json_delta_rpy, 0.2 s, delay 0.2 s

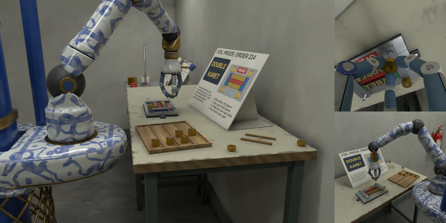R 429 315 89, 0 -1 -100, -84 -55 0, 20, tips 0 -18 146, 15 9 146, -16 9 146. Base. Camera 236 -938 359, 13 96 -26, 99 -14 -2

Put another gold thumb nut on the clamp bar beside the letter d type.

{"arm": {"position": {"x": -0.2, "y": -0.1, "z": -5.2}, "rotation": {"roll": 0.2, "pitch": -0.3, "yaw": 0.0}, "grip": 0.03}}
